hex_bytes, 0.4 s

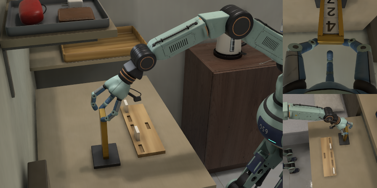R -158 694 1127, -64 76 -12, -20 -32 -93, 48, tips 0 -40 146, 35 24 146, -12 7 139. Camera 1729, 0 49 87, 100 1 0

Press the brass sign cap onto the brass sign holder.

7B382F78A800800800C3E80080F7FC8008008008107F07FE
